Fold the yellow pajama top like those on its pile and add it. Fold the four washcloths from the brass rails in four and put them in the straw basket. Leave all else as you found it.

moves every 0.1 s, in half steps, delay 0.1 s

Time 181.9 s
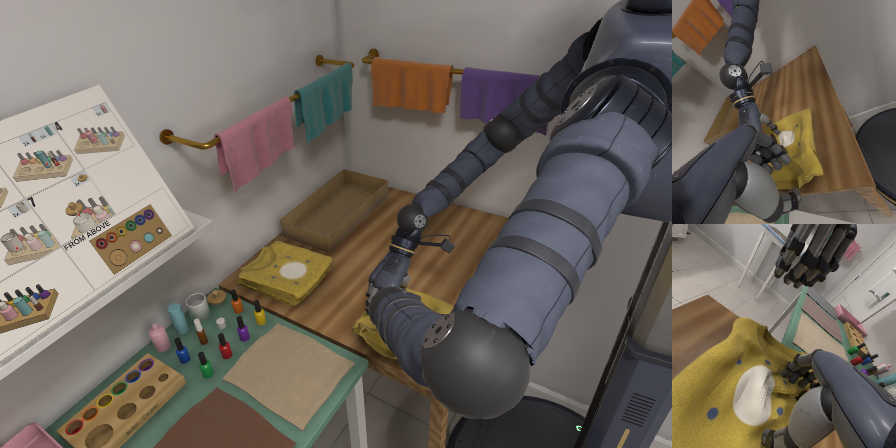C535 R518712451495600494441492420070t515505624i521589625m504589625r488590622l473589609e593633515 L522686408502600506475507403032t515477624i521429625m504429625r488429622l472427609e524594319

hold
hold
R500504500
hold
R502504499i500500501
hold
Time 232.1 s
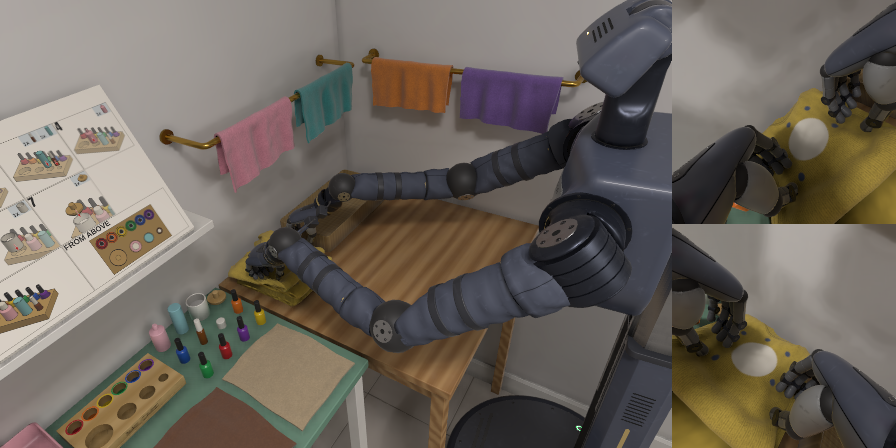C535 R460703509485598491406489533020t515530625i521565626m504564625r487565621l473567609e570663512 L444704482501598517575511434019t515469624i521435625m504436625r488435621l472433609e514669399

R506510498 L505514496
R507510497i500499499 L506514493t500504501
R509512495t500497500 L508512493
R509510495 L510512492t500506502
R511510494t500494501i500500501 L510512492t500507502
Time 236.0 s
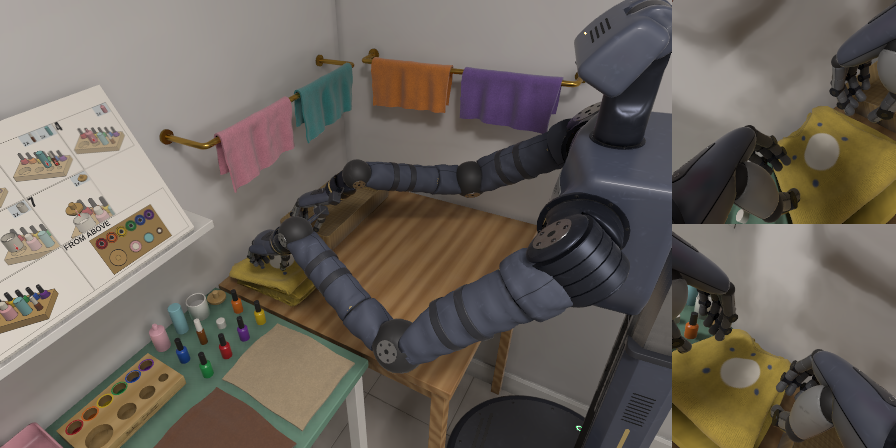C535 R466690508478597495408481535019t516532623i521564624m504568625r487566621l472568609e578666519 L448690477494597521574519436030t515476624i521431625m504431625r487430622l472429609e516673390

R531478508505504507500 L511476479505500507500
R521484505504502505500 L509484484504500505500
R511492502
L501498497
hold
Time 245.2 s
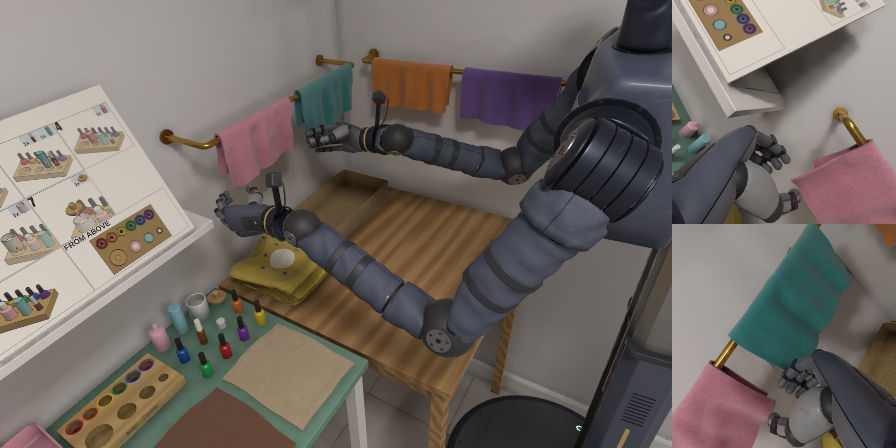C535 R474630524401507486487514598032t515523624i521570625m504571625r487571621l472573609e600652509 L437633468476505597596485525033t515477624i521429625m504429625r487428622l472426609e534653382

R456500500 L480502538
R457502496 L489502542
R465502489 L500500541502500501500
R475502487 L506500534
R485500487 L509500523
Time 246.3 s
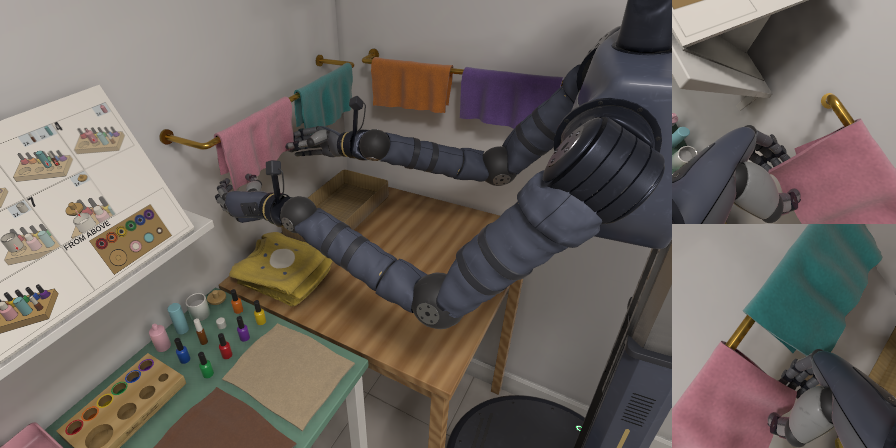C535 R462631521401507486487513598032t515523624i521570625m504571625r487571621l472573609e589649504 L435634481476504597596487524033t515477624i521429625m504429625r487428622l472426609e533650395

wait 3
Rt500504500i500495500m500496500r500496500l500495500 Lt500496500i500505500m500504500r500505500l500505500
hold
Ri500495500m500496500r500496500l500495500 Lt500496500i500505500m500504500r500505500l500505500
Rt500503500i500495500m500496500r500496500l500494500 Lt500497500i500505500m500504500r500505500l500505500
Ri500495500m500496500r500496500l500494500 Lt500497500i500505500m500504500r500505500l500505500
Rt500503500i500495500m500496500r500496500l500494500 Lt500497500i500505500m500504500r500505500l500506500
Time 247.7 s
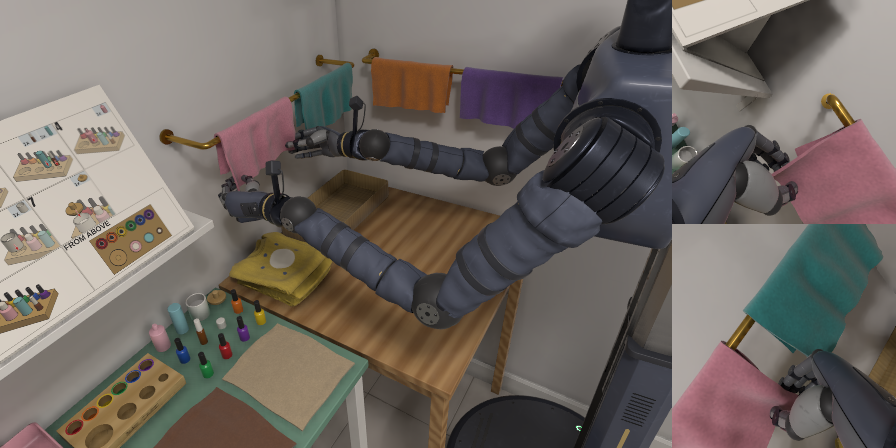C535 R462631521401507486487513598011t515532624i521556626m504559625r487559621l472556610e589649504 L435634481476504597596487524011t515468624i521443626m504440625r487444622l472442609e533650395

Rt500504500i500494499m500495500r500495500l500495499 Lt500496500i500506499m500504500r500506500l500506500
Rt500504500i500495499m500495500r500495500 Lt500496500i500506499m500504500r500506500l500505500
Rt500505500m500495500r500495500 Lt499495500i500506499m500505500
Rt500506500m500495500r500495500 Lt499494500m500505500
Rt500504499i500497499m500499499 Lt500492499m500505500
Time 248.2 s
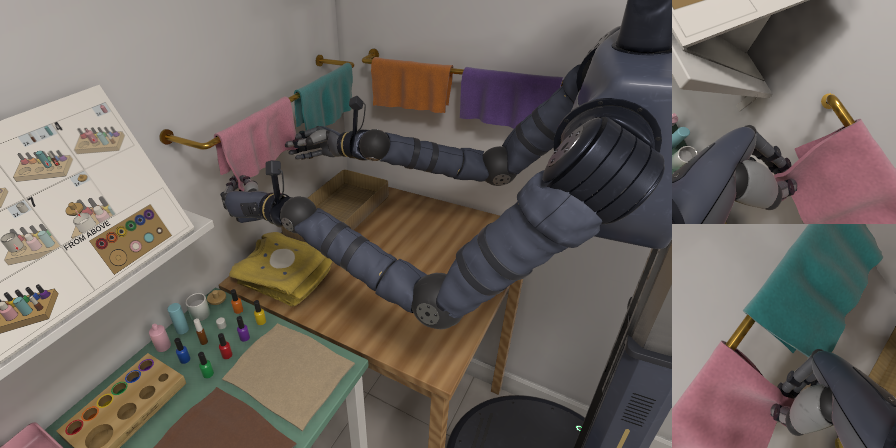C535 R462631521401507486487513598001t515534625i521551626m504551626r487551622l472549609e589649504 L435634481476504597596487524002t515465625i521449626m504447625r487453622l472451610e533650395

Rt502521492i498487495m500495497 Lt500496499i500502500m500506500
Rt504536483i497479490m501490495 Lt502477492i498512495m500505497
Rt506544475i497474486m501487493 Lt504462482i497521490m501509494
Lt506453473i497527486m501512492
hold
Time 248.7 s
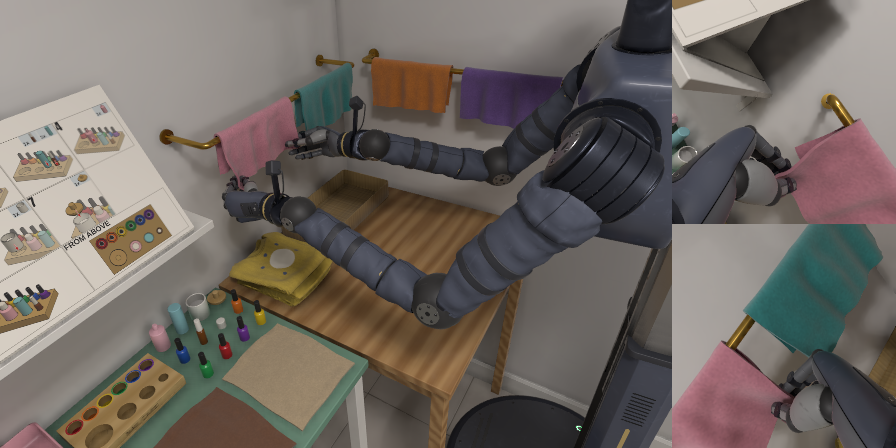C535 R462631521401507486487513598000t516537625i521550626m505549625r487547622l472549609e589649504 L435634481476504597596487524000t515462625i521449626m504450626r487454622l473451610e533650395

hold
Lm497512493
hold
hold
hold
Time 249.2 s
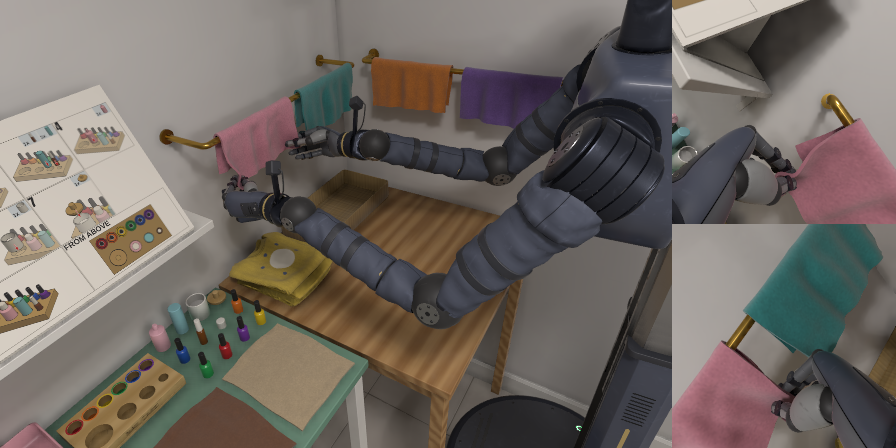C535 R462631521401507486487513598000t516538625i521550626m505549625r487547622l472549609e589649504 L435634481476504597596487524000t516462625i521449626m507450626r487454622l473451610e533650395

hold
hold
hold
hold
hold
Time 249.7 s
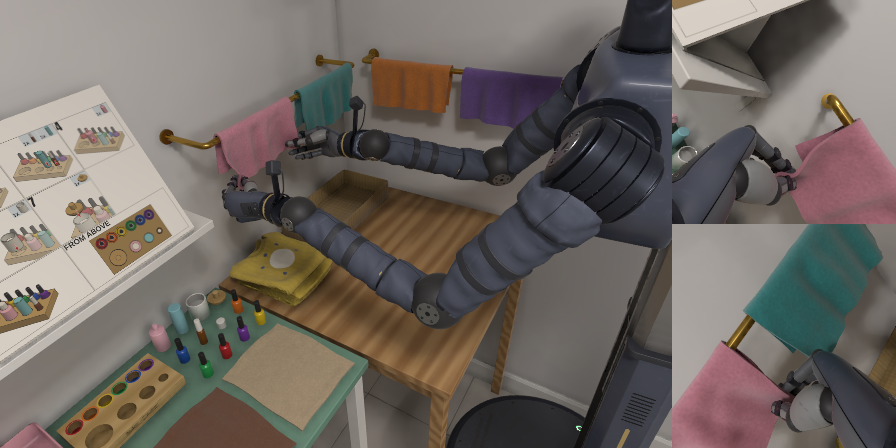C535 R462631521401507486487513598000t516538625i521550626m505549625r487547622l472549609e589649504 L435634481476504597596487524000t515462625i521449626m507450626r487454622l473451610e533650395

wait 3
R505498497498500499500 L505498497497500497500
R512498492497500497500e508502509 L511496493497500495500e502504491
R520496488497500495500 L519494487495500493500e501506480
R524496486495500491500 L524490483494500492500e499506470
R530494483493500489500 L528490482493500489500e495502465
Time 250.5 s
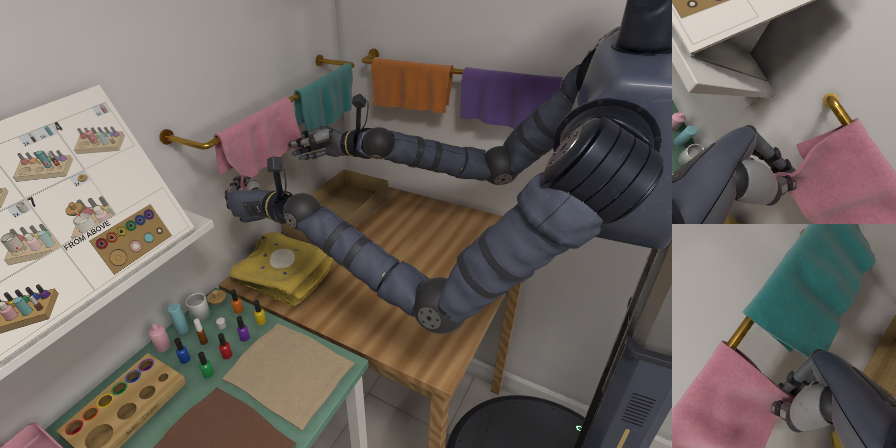C535 R465630520401510486488516598000t516538625i521550626m505549625r487547622l472549609e590649505 L438633479476508597595484525000t515462625i521449626m507450626r487454622l473451610e533651393

R531494481493500489500 L529490480492500488500e490500461
R530494483493500489500e513500516 L528490479492500488500e487496459
R525494485492498491500e510494526 L525490482493500489500e491498470
R520496488495498493500e506494521 L520494488495502491500
R515498491497500495500e505498509 L514496493495502493500
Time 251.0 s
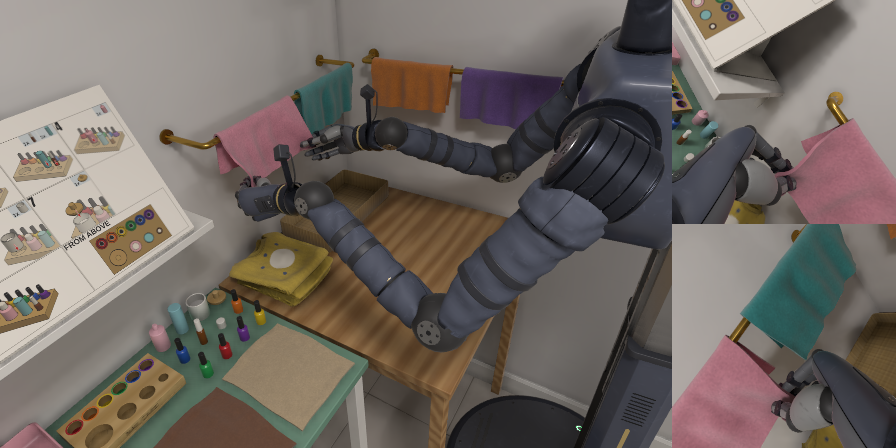C535 R472629515403517485489523597000t516538625i521550626m505549625r487547622l472549609e593650508 L444631474476516596593477527000t515462625i521449626m507449626r487454622l473451610e532651384

L507498495
hold
R500500500
L500498500
hold
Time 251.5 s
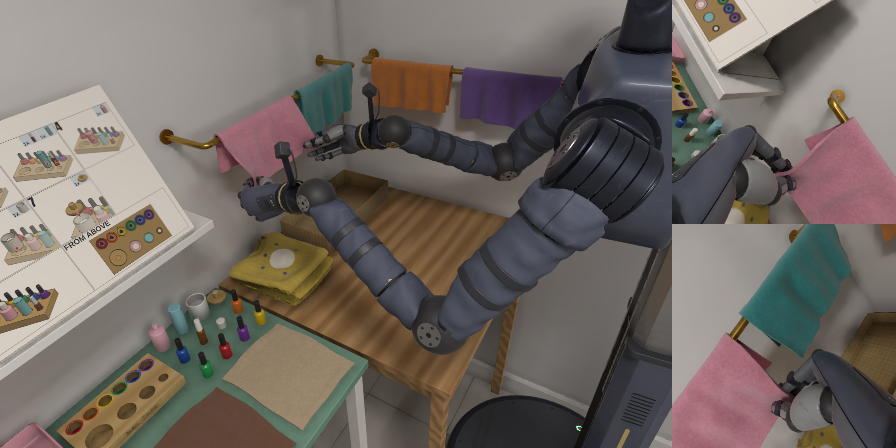C535 R474629514403519485490524596000t516538625i521550626m505549625r487547622l472549609e594649509 L446630473478519596593474527000t515462625i521449626m507449626r487454622l473451610e531651383

hold
hold
L500500500
hold
hold
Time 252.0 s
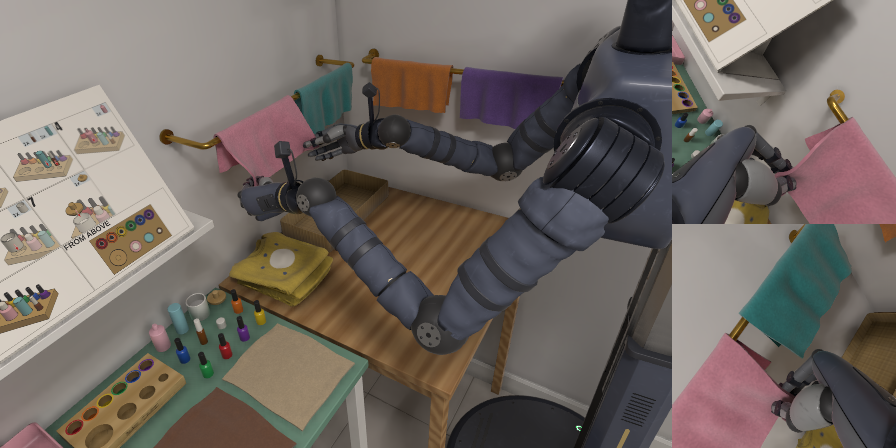C535 R474629514403519485490524596000t516538625i521550626m505549625r487547622l472549609e594649509 L446630473478519596593475527000t515462625i521449626m507449626r487454622l473451610e531651382

hold
hold
hold
hold
hold
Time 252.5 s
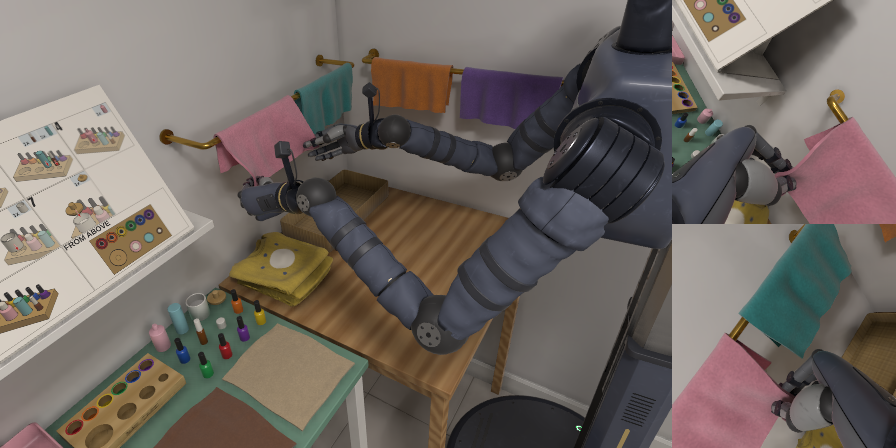C535 R474629514403519485490524596000t516538625i521550626m505549625r487547622l472549609e594649509 L446630473478519596593475527000t515462625i521449626m507449626r487454622l473451610e531651383

hold
hold
R501498498 L503498500
R508496494498500499500e502498507 L508496494498500499500
R516492490498500496500e503496515 L515492489498500496500
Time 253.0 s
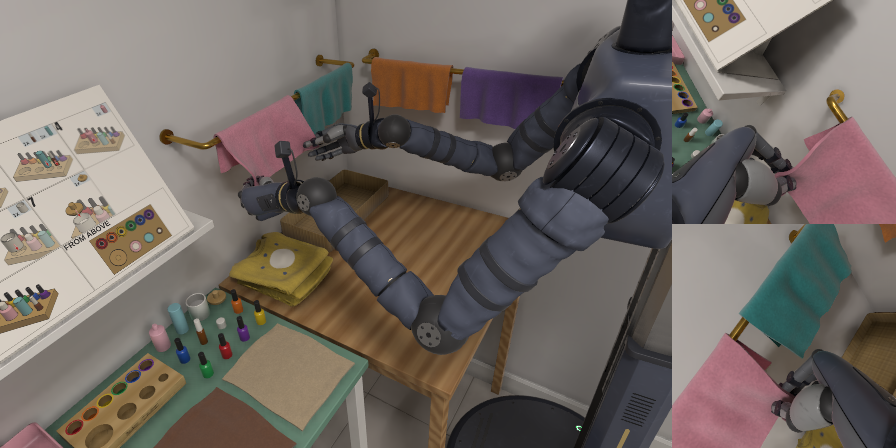C535 R474629514403519485490525596000t516538625i521550626m505549625r487547622l472549609e594649509 L447630473478519596593474527000t515462625i521449626m507449626r487454622l473451610e531651383

R527488483497500495500e505492522 L525486482495500493500
R535488477494500492500e507496516 L535482477494500492500
R540488473493500489500 L540482473495500491500
R543488470493500489500 L543484470493500489500
R544490469493500489500 L544488469493500489500
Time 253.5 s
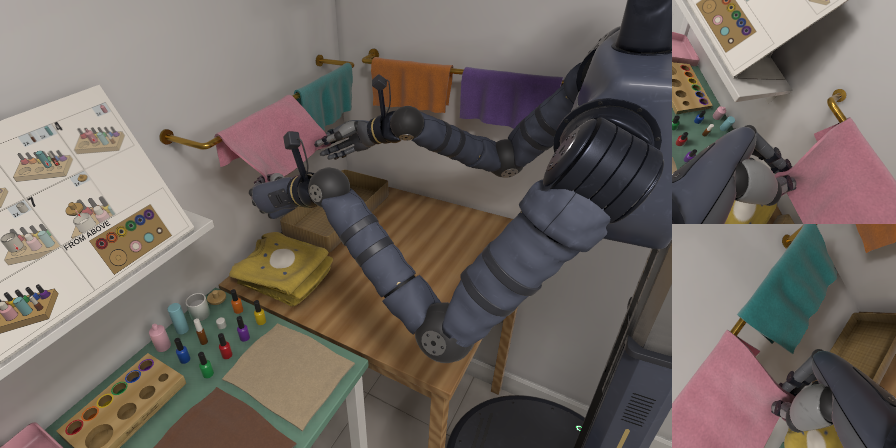C535 R483626509405525484492530595000t516538625i521550626m505549625r487547622l472549609e596649513 L455627468479524595591469528000t515462625i521449626m507449626r487454622l473451610e532652379

R544494469493500489500e508506494 L544492469493500489500
R544496469493500489500e509506495 L545496470493502489500
R545500470492498491500e511508493 L547498471492502491500
R548504470494498492500e513512490 L547502471494500492500
R550508471495500491500e517514488 L550508471495500491500
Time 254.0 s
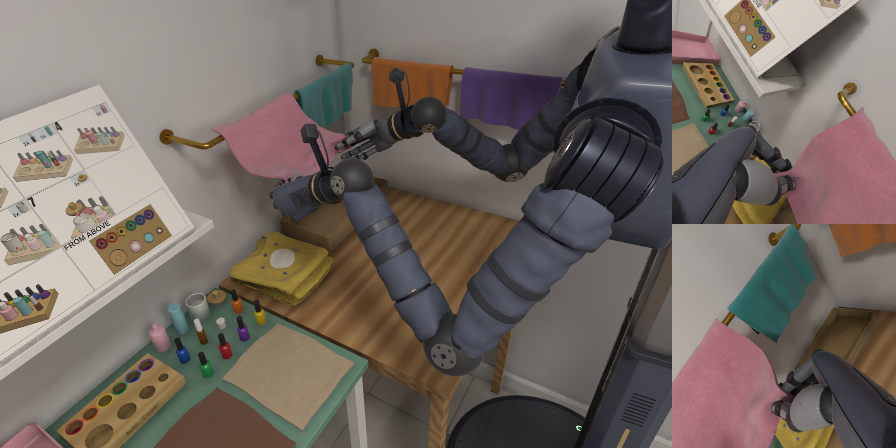C535 R494626501407532482494536593000t516538625i521550626m505549625r487547622l472549609e598651510 L466625460481532593588463530000t515462625i521449626m507449626r487454622l473451610e535653374

R550512471495500491500e519514487 L550512471495500491500
R547514474495500493500e522514489 L548516472494502492500
R545516477495500493500e523512491 L545518477495502493500
R541518479494500492500e520510491 L541518479495500493500
R537524484495500491500 L537520484494500492500
